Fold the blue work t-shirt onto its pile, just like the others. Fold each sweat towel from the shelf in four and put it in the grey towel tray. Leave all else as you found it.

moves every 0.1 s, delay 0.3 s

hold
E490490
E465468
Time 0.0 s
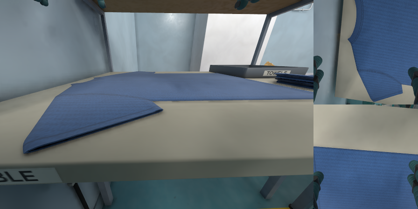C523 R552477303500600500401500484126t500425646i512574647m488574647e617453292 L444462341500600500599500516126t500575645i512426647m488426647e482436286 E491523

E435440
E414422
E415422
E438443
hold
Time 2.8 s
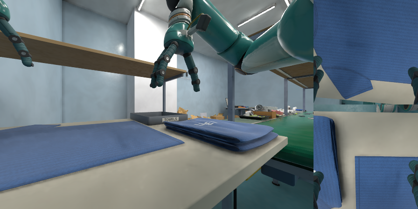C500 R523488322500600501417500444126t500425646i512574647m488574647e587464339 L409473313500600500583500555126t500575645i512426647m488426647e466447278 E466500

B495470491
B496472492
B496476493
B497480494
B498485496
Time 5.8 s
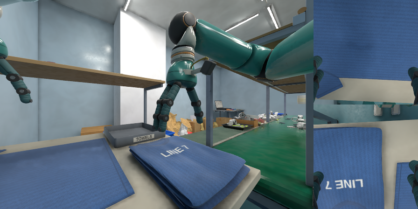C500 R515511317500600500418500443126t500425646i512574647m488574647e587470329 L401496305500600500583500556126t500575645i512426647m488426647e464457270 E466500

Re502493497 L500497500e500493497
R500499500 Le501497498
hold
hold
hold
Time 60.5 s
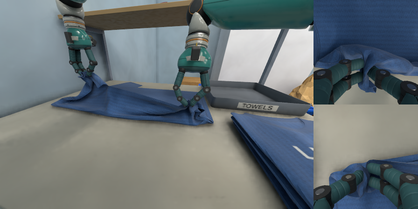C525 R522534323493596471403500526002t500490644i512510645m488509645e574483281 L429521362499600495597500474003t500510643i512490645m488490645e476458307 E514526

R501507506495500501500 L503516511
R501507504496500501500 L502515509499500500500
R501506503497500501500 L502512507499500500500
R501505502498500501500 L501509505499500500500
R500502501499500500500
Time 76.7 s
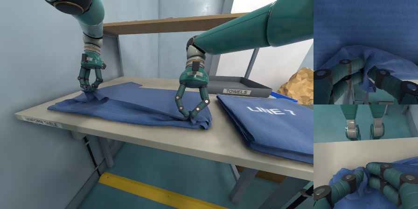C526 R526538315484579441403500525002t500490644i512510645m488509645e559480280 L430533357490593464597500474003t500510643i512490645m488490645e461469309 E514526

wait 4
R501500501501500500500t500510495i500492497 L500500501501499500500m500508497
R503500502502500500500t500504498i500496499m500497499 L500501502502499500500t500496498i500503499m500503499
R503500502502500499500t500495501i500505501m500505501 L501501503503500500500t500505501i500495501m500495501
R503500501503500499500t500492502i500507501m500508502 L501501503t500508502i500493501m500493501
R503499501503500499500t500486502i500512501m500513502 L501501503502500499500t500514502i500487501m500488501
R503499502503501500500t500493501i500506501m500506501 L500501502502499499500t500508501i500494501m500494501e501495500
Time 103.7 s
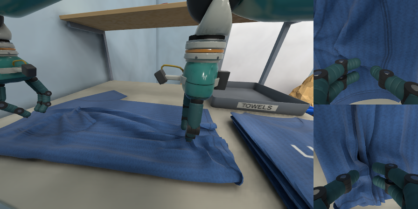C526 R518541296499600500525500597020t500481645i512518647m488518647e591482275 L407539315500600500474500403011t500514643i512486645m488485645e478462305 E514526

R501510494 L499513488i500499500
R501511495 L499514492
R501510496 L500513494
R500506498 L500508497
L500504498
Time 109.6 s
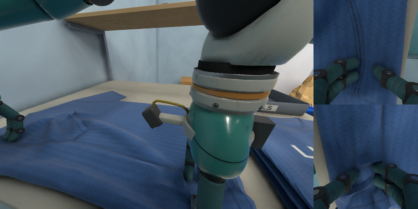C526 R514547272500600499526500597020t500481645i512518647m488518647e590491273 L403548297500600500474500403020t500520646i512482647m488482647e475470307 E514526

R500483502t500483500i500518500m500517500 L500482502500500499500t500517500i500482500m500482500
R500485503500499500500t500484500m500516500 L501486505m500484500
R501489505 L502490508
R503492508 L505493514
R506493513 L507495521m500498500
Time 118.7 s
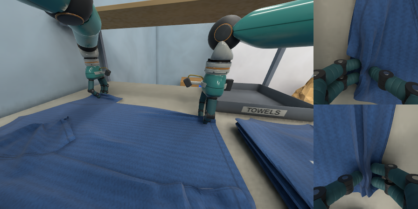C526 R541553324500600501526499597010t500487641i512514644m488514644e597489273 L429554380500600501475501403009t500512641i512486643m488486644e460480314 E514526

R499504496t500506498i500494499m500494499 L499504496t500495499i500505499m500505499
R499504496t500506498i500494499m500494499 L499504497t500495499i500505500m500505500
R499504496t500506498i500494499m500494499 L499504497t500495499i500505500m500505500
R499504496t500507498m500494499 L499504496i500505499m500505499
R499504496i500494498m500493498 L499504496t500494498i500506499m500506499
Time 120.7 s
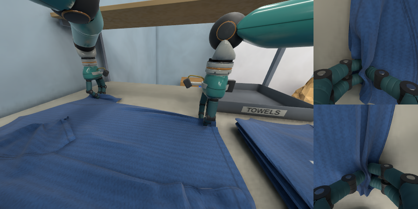C526 R540553321500600501526499597003t500491643i512510645m488511645e598489273 L428553376501600500475501403000t500507642i512492644m488492644e464479313 E514526

R499498499499500499500 L499486497499501497500
R499497499499499499500 L499485495498501496500t500491496i500507497m500507497
R499497499499499498500 L498484494498500496500m500508497
R499497499499500498500 L497483493498500496500
R499496498499500498500 L497483491498500496500
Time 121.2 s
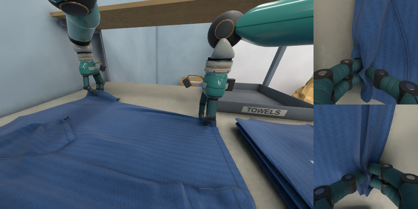C526 R540552320502600499525500597003t500491643i512510645m488511645e597489273 L427546374507600498474500404000t500507643i512492645m488492645e463475314 E514526

R500496498 L497484489498500496500
R499497498499500499500 L497484489499500495500e500485500
R499497497499500498500 L496483487499500495500
R499496497 L495484484498500496500
R499496497500500498500 L495485482498500496500
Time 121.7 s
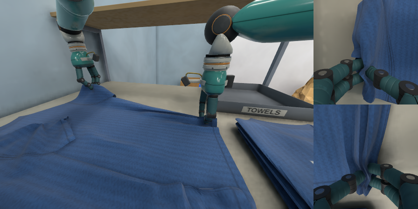C526 R539550319505600498525501597002t500491643i512510645m488511645e596487274 L426538370513599495474499403000t500507643i512492645m488492645e463468314 E514526

R499497496500500498500 L495486481499500496500
R499498496499500498500 L494488480499500496500
R499499496499500498500 L495490480498500496500
R499499496 L495494480
R499499496 L494496480499500499500e504492498
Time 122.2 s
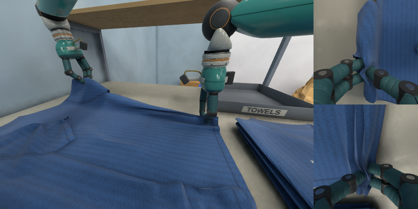C526 R539548317509600497525500597002t500491643i512510645m488511645e595486275 L424529361521597494474500403000t500507643i512492645m488492645e464462313 E514526

R499499496 L495496479
R499499496 L494496477
R499500496 L494498477
R499500496 L494498477
R499500495 L494499477
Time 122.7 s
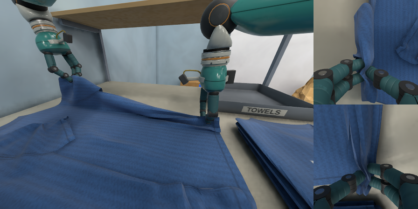C526 R538547315510599497525501597002t500491643i512510645m488511645e595486275 L421526350525597493474499403000t500507643i512492645m488492645e467458312 E514526

R499500495 L495500478
R499500496500500501500 L495502478500500501500
R499501496 L494504478500500502500
R499501495500500502500 L494507478500500503500e508501497
R499502495501500502500 L495509477501500503500
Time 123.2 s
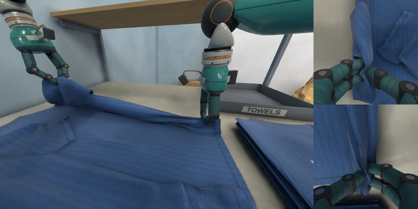C526 R538547313510599497525501597002t500491643i512510645m488511645e596486274 L417525337524597493474499403000t500507643i512492645m488492645e470457311 E514526

R499502496501500502500 L495511478501500503500
R499502496500500502500 L495513479500500504500
R499501497500500502500 L495513482500501504500
R500502496 L496512484500501504500
R500502496500500502500 L497512485501500505500
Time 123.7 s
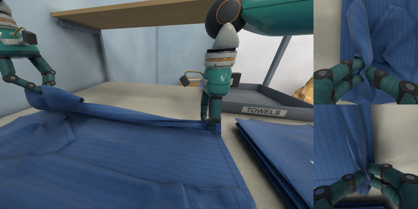C526 R537548310506600498525501597002t500491643i512510645m488511645e598488273 L414530325519598494474500403000t500507643i512492645m488492645e474460309 E514526

R499502496 L497513486501500506500
R499502497501500502500 L497513487501500506500
R499502498 L498513489501500505500
R500501498500500501500 L498512491501500504500
R500501498500500501500 L498511492501500504500
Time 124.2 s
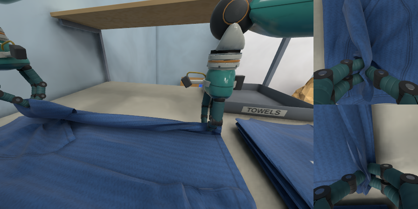C526 R536549309503600498525501597002t500491643i512510645m488511645e600489271 L412537317510599496474499404000t500507643i512492645m488492645e479466308 E514526

R500501498 L499510493501500504500
R500501498500500501500 L499508495501500504500
R500501499 L499507496501500503500e504503498
R500501499500500501500 L500506497
L500504499500500501500
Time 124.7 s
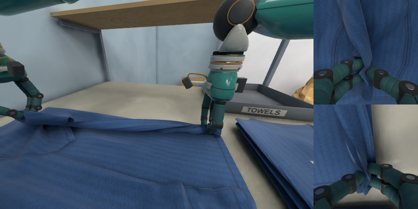C526 R536549307501600499525501597002t500491643i512510645m488511645e601489270 L411543312502600498474499403000t500507643i512492645m488492645e483471306 E514526

L500501500
R500501500
hold
hold
hold
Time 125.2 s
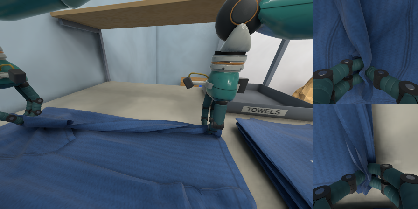C526 R536549307500600499525501597002t500491643i512510645m488511645e601489270 L410544312500600499474499403000t500507643i512492645m488492645e483471305 E514526

L499502496501500502500
L498503493502500503500
L498504491502500504500
L499504490502500505500
L499504490502500505500
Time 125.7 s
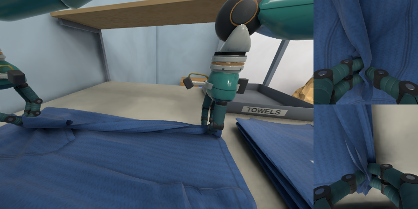C526 R536549307500600499525501597002t500491643i512510645m488511645e601490270 L410545310497600500474499403000t500507643i512492645m488492645e484472305 E514526

L498503492501499504500
L498501495
L499500498500500501500
L500500500
hold
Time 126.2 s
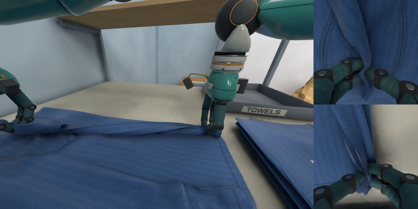C526 R536549307500600499525501597002t500491643i512510645m488511645e601490270 L409547306490599503475500403000t500507643i512492645m488492645e488475302 E514526

hold
R500499499501501501500t500505498i500496499m500495499 L500501499t500495498i500504499m500504499
R500499498502501503500t500496501i500503501m500502501 L499501498t500504501i500497501m500497501
R500500497502500504500t500490503i500508502m500507502 L499500497t500511503i500491502m500490502
R501500497502500503500m500507501 L499500497t500509502i500492501m500492501
R500500498501500503500t500489502i500509501m500509501 L500500497t500511501i500489501m500490500
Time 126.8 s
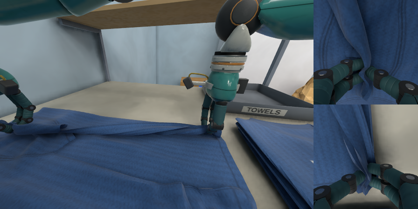C526 R536549307499600500526500597003t500490643i512510645m488511645e603490269 L409547306490599503474500403000t500507643i512492645m488492645e488475302 E514526

R500500498501500503500t500495500i500505500m500504500 L500500497t500505500i500496500m500496500
R500500498501500503500t500495500i500506500m500505500 L499500497t500507500i500494500m500493500
R500500498501500504500 L499500497i500496500
R499500498501500504500t500496500i500505500m500505500 L499500497t500506500i500494500m500494500
R500500497501500503500i500503500 L500500497
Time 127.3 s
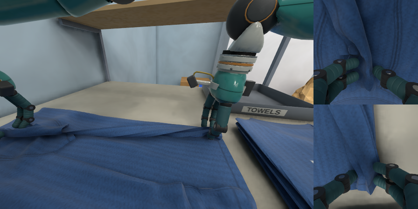C526 R536549306493600503526499597025t500478646i512520647m488520647e606491266 L409547304490599503474500403022t500520645i512481646m488481646e488476302 E514526

Lt500502500
hold
hold
R499500498 L499500499500500501500
R499500496500500501500 L499500497501500502500
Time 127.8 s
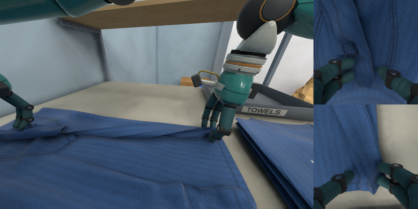C526 R536549305488599504526499597034t500474646i512525647m488525647e608492264 L408547303490599503474500403035t500527645i512475646m488475646e488476302 E514526

R499500494 L498500494501500503500
R498500493500500501500 L498500492501500503500
R497500492500500501500e502498498 L498500491501500504500
R497500490 L497500490501500505500
R497499489500500501500 L497499489501500505500
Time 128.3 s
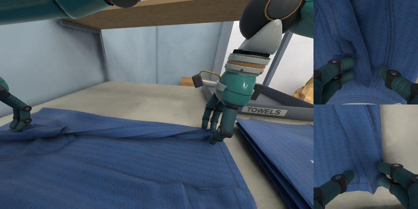C526 R535549302487599504526499597034t500474646i512525647m488525647e609492263 L407547300486599504474500403035t500527645i512475646m488475646e489477301 E514526

R497500489 L495499488502500506500e504496498
R497500490500500501500 L488498490503499507500e487450513
R498500489500500502500 L494500490501499505500e466403521
R497499489 L504501492500500502500e456403513
R497501489 L507501495499501500500e459429505
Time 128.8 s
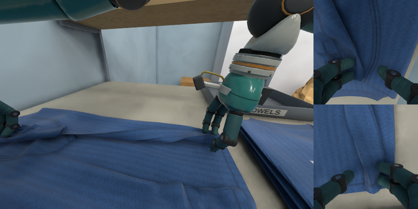C526 R533549297485599504526500597034t500474646i512525647m488525647e610492262 L404547295475597508475501403035t500527645i512475646m488475646e489471301 E514526

R498499493500500501500 L504499498499501500500e473462500
L502501499e490486500
Le496496499
hold
hold
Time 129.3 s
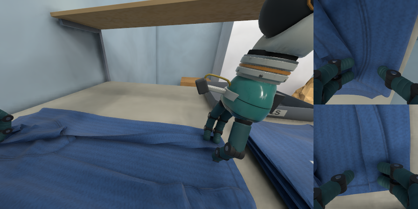C526 R532548293483598505526500597034t500474646i512525647m488525647e612492260 L405546293474596508474501403035t500527645i512475646m488475646e473439305 E514526

R500501500
hold
hold
B496500500
B485500500
B470500499
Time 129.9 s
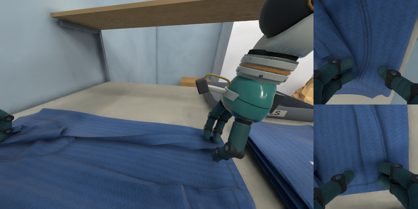C526 R532549292483598504526500597034t500474646i512525647m488525647e612493260 L405547292474596507474500403035t500527645i512475646m488475646e473440305 E514526

B459500499
B457500499
B466500500
B483500500
hold
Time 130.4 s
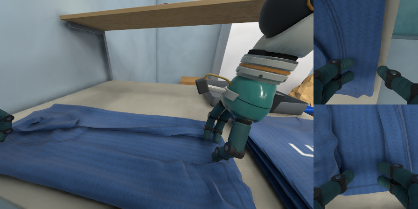C526 R529546286483598504526500597034t500474646i512525647m488525647e609490254 L402544285474596507474501403035t500527645i512475646m488475646e470437298 E514526

hold
hold
hold
hold
hold
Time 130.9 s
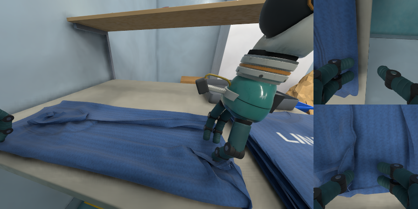C526 R531545292483598504526500597034t500474646i512525647m488525647e611489259 L404543291474596507474500403035t500527645i512475646m488475646e472436304 E514526

hold
R500496500t500494500i500506500m500507500 L500496501500500499500t500507500i500493500m500493500e501495499
R500491500500500499500t500485500i500515500m500515500 L499491501t500516500i500484500m500484500e501491497
R499486500500500498500t500478500i500522500m500522500 L499486502499500498500t500521500i500479500m500479500e500487495
R498483501t500483500m500517500e498494504 L500483504499500497500e496479492
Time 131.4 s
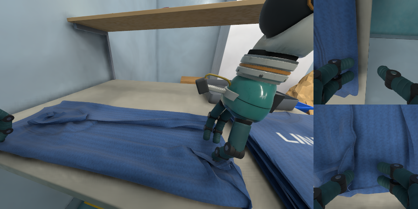C526 R531545291483598504526500597037t500472646i512526647m488526647e611489259 L404543291474596507474500403037t500528645i512473646m488473646e472436304 E514526

R499482501499499498500e496489507 L501481506499499496500e492472490
R498480501499499497500 L502479508499499496500i500496500m500496500e496474488
R496479503499500497500 L503479509498500496500e504482488
R494479504499500498500 L506479509498500496500e514493489
R491480505499500497500 L510479510499500496500e519496488
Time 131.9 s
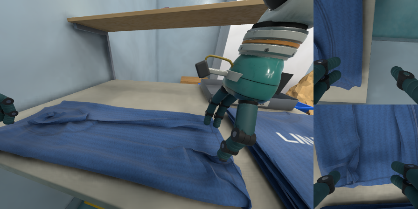C526 R531536292487599504525500597079t500451646i512548647m488547647e609483263 L404533294480598506475500403078t500548645i512453646m488453647e470425299 E514526

R487478507499500497500 L514479512499500496500e519494486
R483480509499500497500 L517480513499500496500e524500486
R480480511499500497500 L521480515499500495500e528505486
R477481511 L525480516499500495500e529511486
R474480512500500498500 L528480517499500496500e529512484
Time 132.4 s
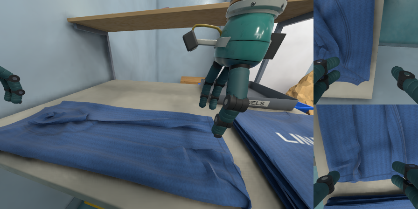C526 R525524295492600502525500597080t500451646i512548647m488548647e601477271 L411522300487599503475500403079t500549645i512452647m488452647e480422292 E514526

R471480514500500497500 L531481518499500496500e528515484
R469481515499500497500 L533482519499500495500e525512484
R469483515499500498500 L533483519499500495500e522514486
R471483514500500498500 L531484518499500496500e518511487
R476488511500500498500 L526489514499500497500
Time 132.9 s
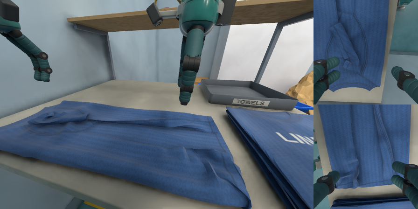C526 R511514302497600500525500597080t500451646i512548647m488548647e584469280 L427511309495600501475500403079t500549645i512452647m488452647e496428283 E514526

R482491509 L520491511500500497500
R490496505 L511496506500500498500
hold
hold
L500500500
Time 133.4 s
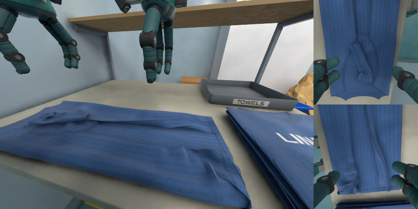C526 R500508308500600500525500597080t500451646i512548647m488548647e570464284 L439506316500600500475500403079t500549645i512452647m488452647e502431278 E514526

R501499500
R507498497e507493499
R515498492501500499500e518487496
R525497487502500499500e528489493
R532495484503500499500
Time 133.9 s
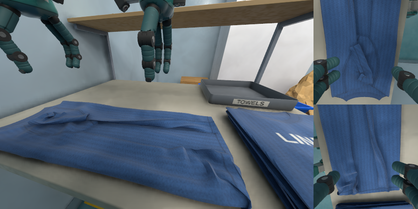C526 R502508307500600500525500597080t500451646i512548647m488548647e571463284 L439506316500600500475500403079t500549645i512452647m488452647e502431278 E514526

R536495482503500499500
R536495482503500499500
R537495481503500499500 L500500500
R537495481503500499500
R537495482503500499500
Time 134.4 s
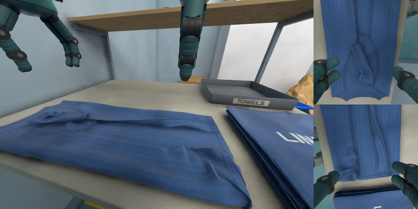C526 R519505298502600507525493597080t500451646i512548647m488548647e589459278 L439505316500600500475500403079t500549645i512452647m488452647e502431278 E514526

R536495482502500499500
R536495482502500499500
R536495482503500498500
R536495482503500498500
R534495483503500499500e529492465
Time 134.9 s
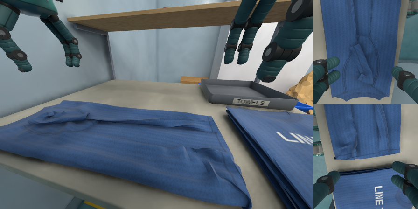C526 R539502288503599513525487596080t500451646i512548647m488548647e608458265 L440505316500600500475500403079t500549645i512452647m488452647e502431278 E514526

R527496486e523492469
R520497489501500499500
R510499495
R503500499
hold
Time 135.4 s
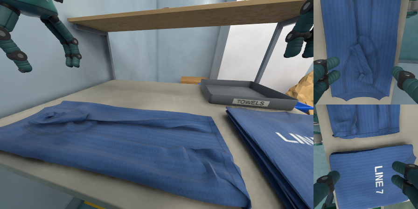C526 R554500281504598517524483595080t500451646i512548647m488548647e622454249 L439506316500600500475500403079t500549645i512452647m488452647e502431278 E514526

hold
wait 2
L498499500500499500500
L496499500500498501500
L494499501500497502500
L493499501500497502500e500506504
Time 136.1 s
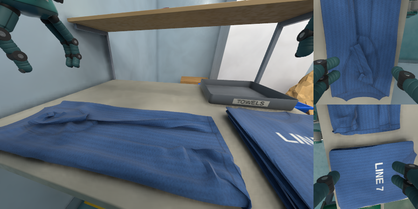C526 R554500281505598517525483595080t500451646i512548647m488548647e622454248 L439505316500600500476500403079t500549645i512452647m488452647e501431278 E514526

L491498500500495502500e501509505
L489497500500494502500e501510506
L487496500501494503500e499510507
L485496501501493504500e499509507
L484495500501492504500e498511508
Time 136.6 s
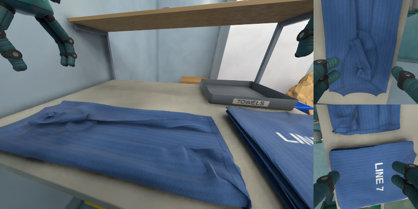C526 R554500281505598517524483595080t500451646i512548647m488548647e622455248 L436505316497600500482499402079t500549645i512452647m488452647e501434280 E514526

L483495500500491505500e499515509
L482493500501490505500e498514509
L481492500501490506500e498515509
L480491499501489507500e497518510
L481490498502489507500e497521510
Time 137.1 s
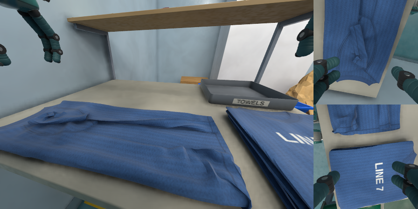C526 R554500281505598517525483595080t500451646i512548647m488548647e623454248 L427502316489599500497500400079t500549645i512452647m488452647e500441285 E514526

L481488498502489508500e496522510
L481487499502489509500e497523509
L482487499503489509500e496524509
L483485498503488509500e495525509
L485484498503488510500e494527508
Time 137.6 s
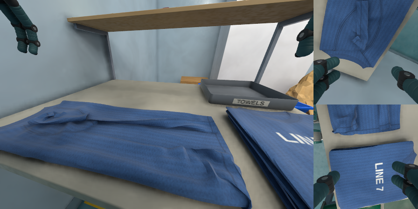C526 R554500281505598517525483595080t500451646i512548647m488548647e623454248 L415495315475597500519505402079t500549645i512452647m488452647e499452290 E514526

L487483499504489511500e494529507
L489483499504489512500e494531506
L492482499504490512500e493531505
L494481500505491513500e493531503
L498481501505493513500e492531502
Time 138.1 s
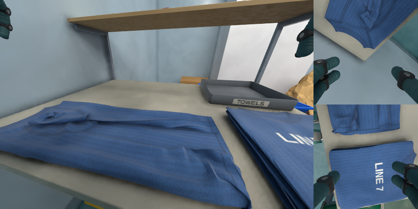C526 R554501281505598517525483595080t500451646i512548647m488548647e623455248 L407487315459591500536516408079t500549645i512452647m488452647e495467294 E514526

L502480503505497512500e492531501
L505478505506502512500e491528500
L508478507506506513500e492527499
L512478508504510513500e492526498
L516478509503512513500e491526497
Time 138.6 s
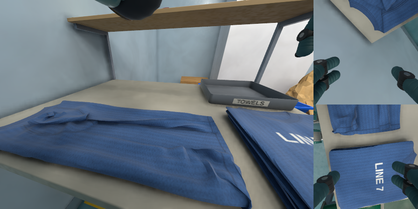C526 R554500281505598517525483595080t500451646i512548647m488548647e623454248 L406475316437577504539536415079t500549645i512452647m488452647e491483295 E514526

L520479509503513514500e491525496
L525482510501515515500e491527494
L529485510500516515500e491527493
L533488509500516515500e491526492
L536493508498517515500e490527490
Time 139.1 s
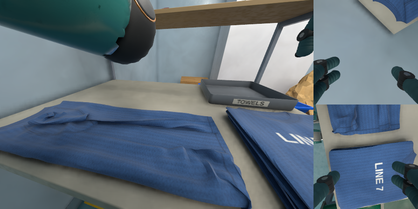C526 R554501281505598517525483595080t500451646i512548647m488548647e622455248 L414464321423560522512547413079t500549645i512452647m488452647e487498293 E514526

L540497507497519516500e490527489
L543501506496520516500e489527487
L545507507497520516500e486529487
L545510512504521513500e477530489
L542516520514522505500e466532492
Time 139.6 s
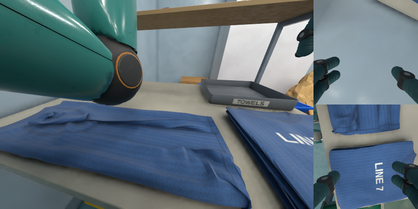C526 R554501281505598517525483595080t500451646i512548647m488548647e622455248 L434459326421538547469542415079t500549645i512452647m488452647e481512287 E514526

L534517524519522496500e459528495
L529519523519521489500e458523497
L528520520516521485500e458518498
L531522517511522484500e458513500
L533523514506522483500e460507502
